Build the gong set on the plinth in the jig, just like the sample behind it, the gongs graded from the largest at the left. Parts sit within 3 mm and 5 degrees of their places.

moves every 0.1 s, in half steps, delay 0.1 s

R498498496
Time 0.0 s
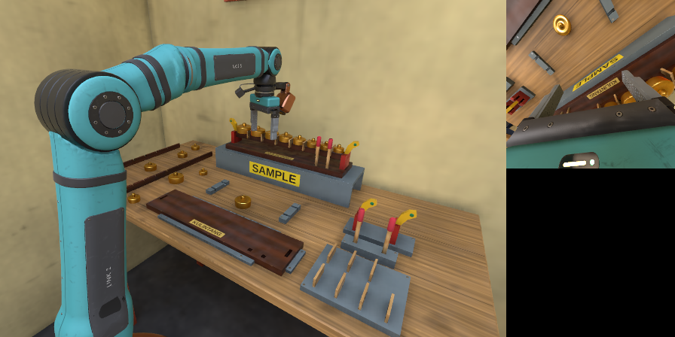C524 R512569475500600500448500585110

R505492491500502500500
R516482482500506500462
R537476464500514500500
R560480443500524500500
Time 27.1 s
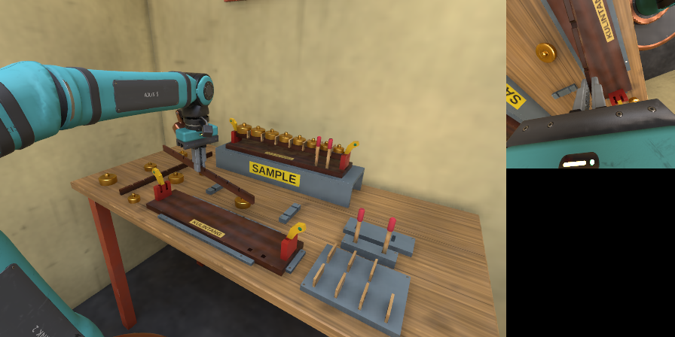C524 R467587431499600501430500428006

R576544413499468498500
R558558433499476498500
R535562459499486498500
R515554480
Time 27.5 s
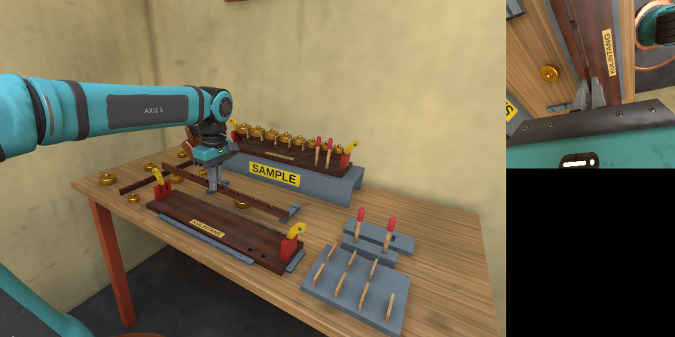C524 R478596418499600501443500418006

R504534494499498498500
hold
R500504500
hold
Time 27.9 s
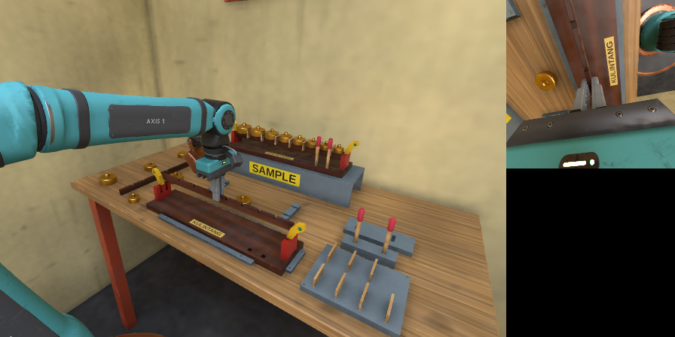C524 R479600418500600500443500418006

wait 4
R497500499
hold
hold
R498498501
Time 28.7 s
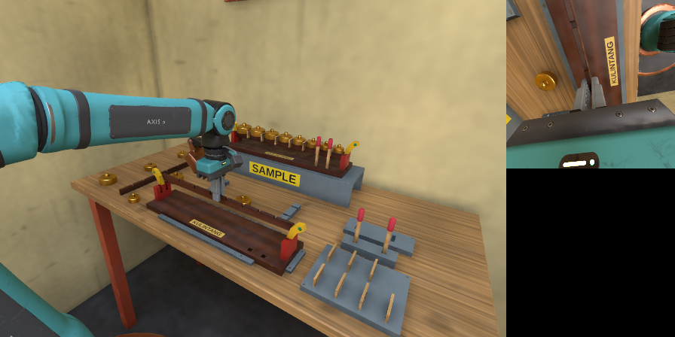C524 R479600418500600500443500418006

hold
hold
hold
R497502499
R497506497
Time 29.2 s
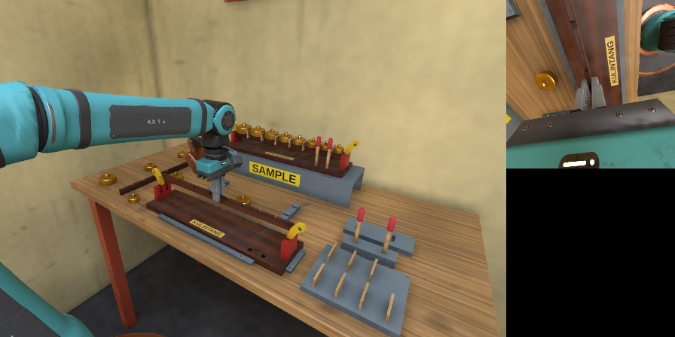C524 R479601418500600500443500418006

R497512497
R497518499
R499520498
R499520498
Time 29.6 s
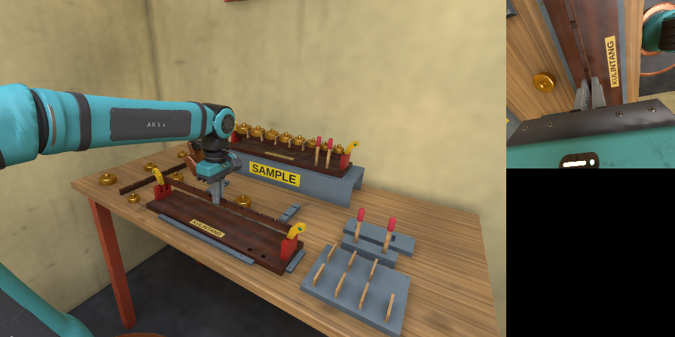C524 R478604418500600500443500418006

R499520498
R497520499
R497520499
R497518499
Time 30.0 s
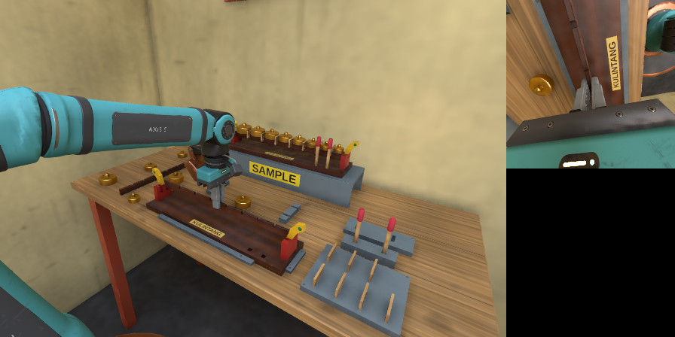C524 R478607418500600500443500418006

R499512498
hold
hold
hold
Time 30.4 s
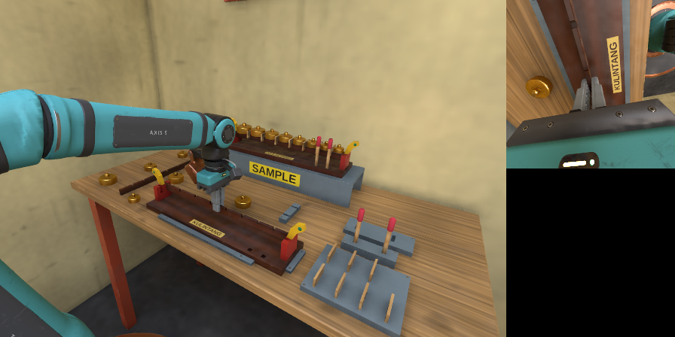C524 R479609418500600500443500418006

R500500500500500500510
R500500500500500500507
hold
R497498499
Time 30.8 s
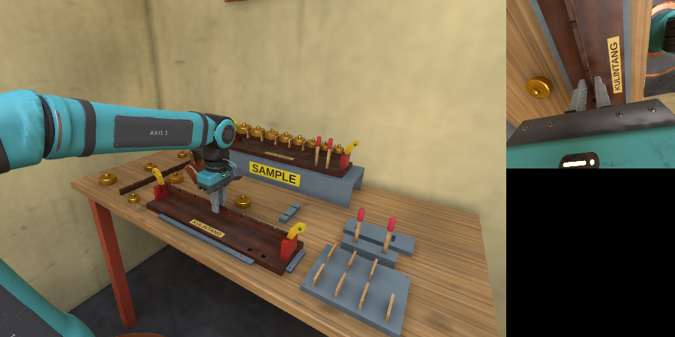C524 R479609418500600500443500418013

R497488499
R497474499
R494458507500504500500
R484444522500510500500
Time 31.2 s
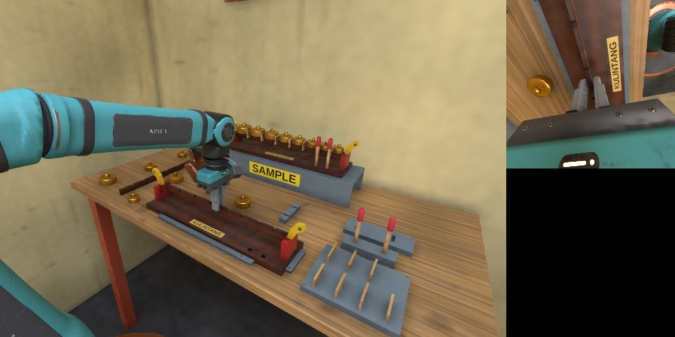C524 R478606418500600500443500418013

R471446543500522500513
R456456565500534500500
R445472580500542500500
R439484590500546500500
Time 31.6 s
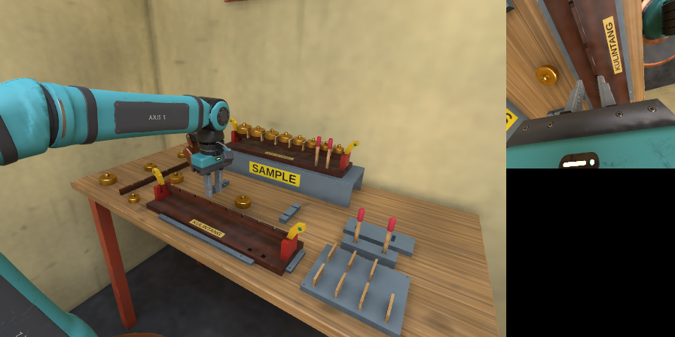C524 R473598427500600500430500428026

R438490592501546502500
R436494593503546501500
R438498592503546501500
R436500593502548499500
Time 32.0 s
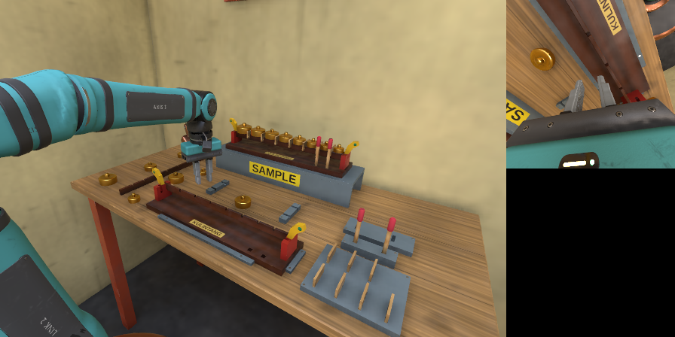C524 R462597443500600500414500449026

R438504592501548502500
R438504592501548502500
R438506592501548502500
R438508592500546500500
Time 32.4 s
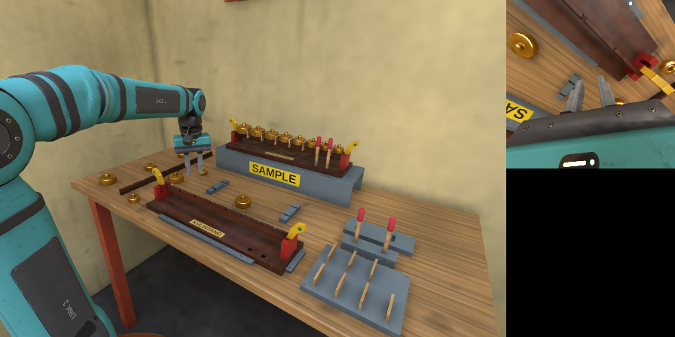C524 R452598458500600500403500475026

R438508592502546499500
R438510592503546501500
R438510592503548501500
R439512590501548502500
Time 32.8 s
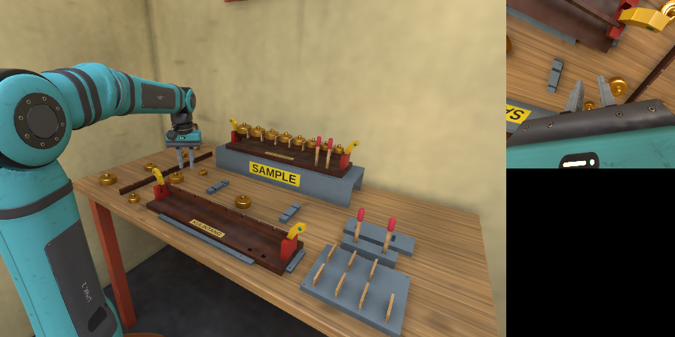C524 R442600474500600500400500502026

R439514590501548502500
R439516590500546500500
R439518590500546500500
R438520592502546499500
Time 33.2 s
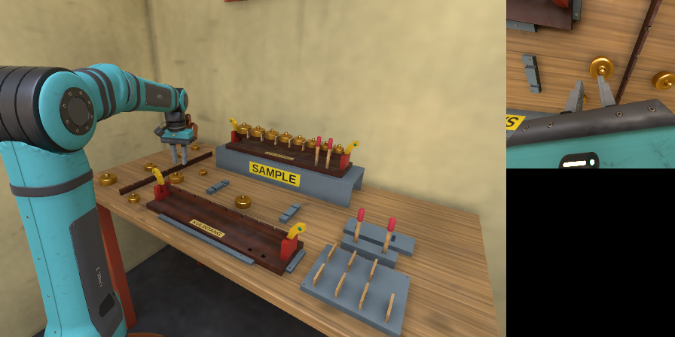C524 R432603490500600499404501529026

R439526590503546501500
R443532584503544501500
R453538568501536502500
R469540544500524500500
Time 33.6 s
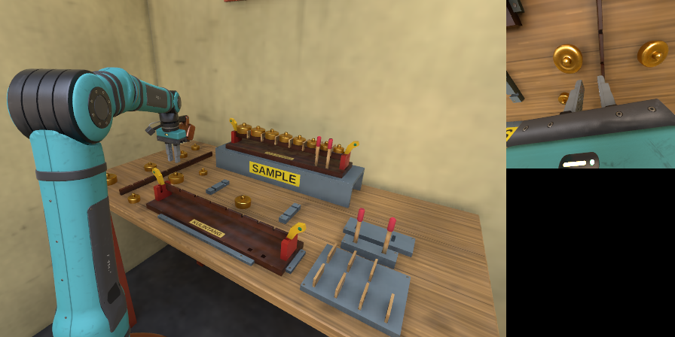C524 R422608504500600500414500552026

R484532522
R492518508
R496506502503502501500
hold
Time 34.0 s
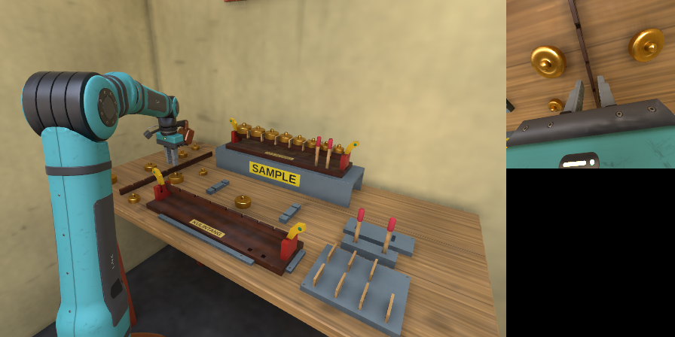C524 R420613507500600500417500556026

hold
R501498497500500500500
hold
hold
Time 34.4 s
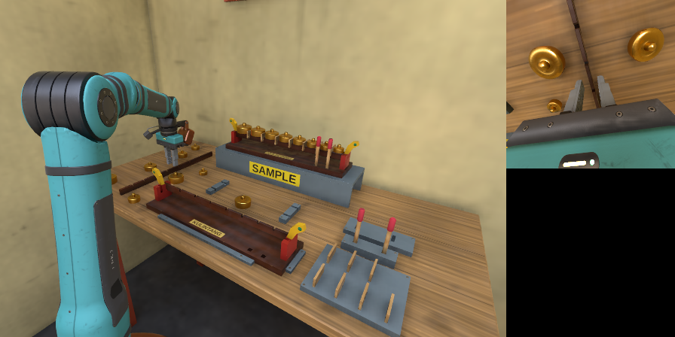C524 R420613507500600500417500556026

hold
R500496496
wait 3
R498506496
R498516496
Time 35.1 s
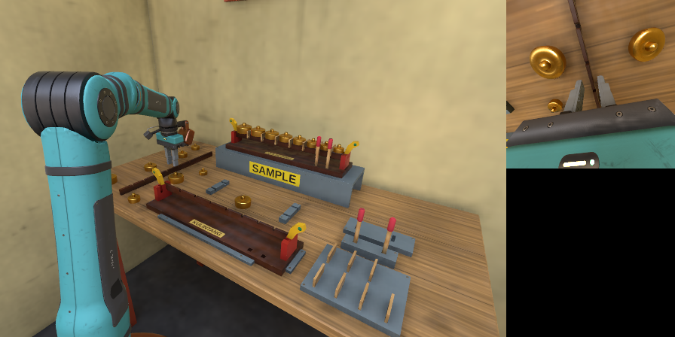C524 R421613507500600500417500556026

R498524496
R499528498
R499526498
R501522497
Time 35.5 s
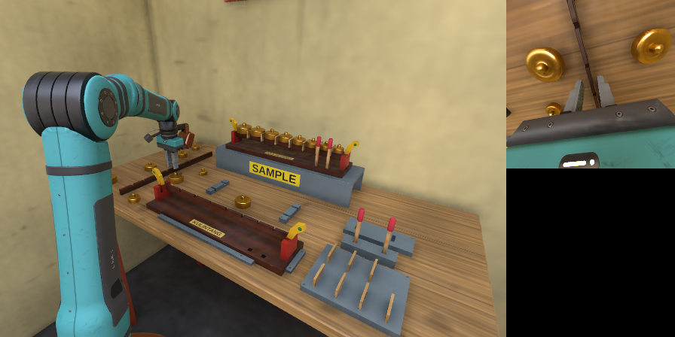C524 R420617507500600500417500556026

R500512496
hold
hold
R499498498
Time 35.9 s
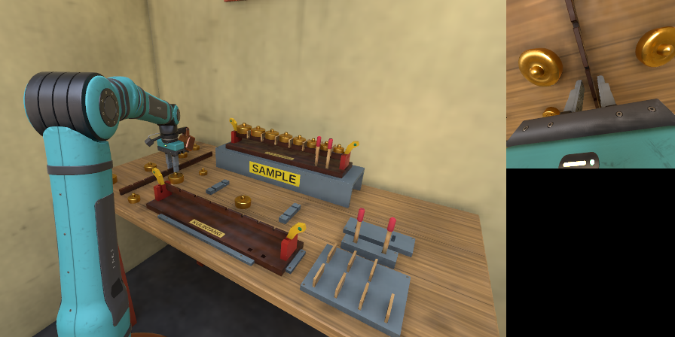C524 R421620507500600500417500556026

R499498498500500500474
hold
hold
hold
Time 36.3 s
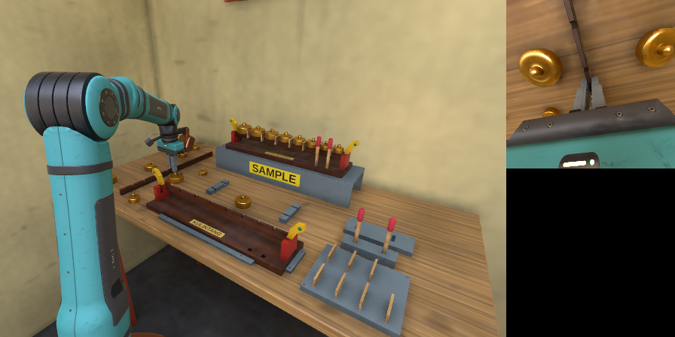C524 R421620507500600500417500556006

R499488498
R499472498
R500446496
R503420492500498500500
R509398481500492500500
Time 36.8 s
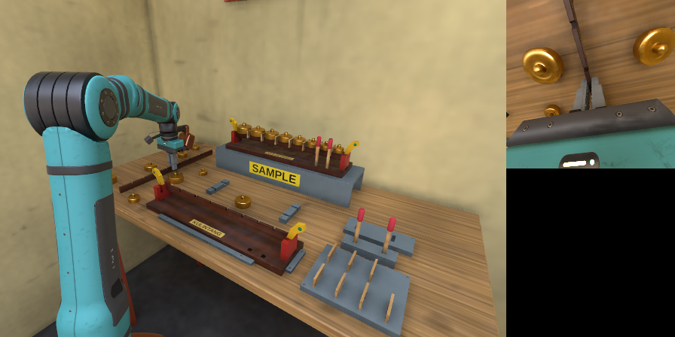C524 R421615507500600500417500556006

R517382469500486500500
R527376451500478500500
R535376435500470500500
R543386423500464500500
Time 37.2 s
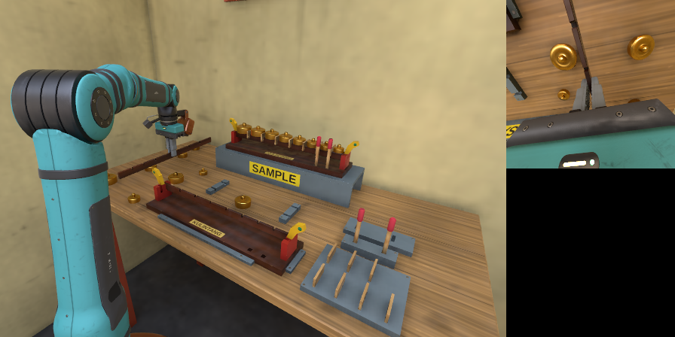C524 R424596502500600500413500549006

R551396411500458500500
R554410403500456500500
R556422397499452498500
R558434397499452498500
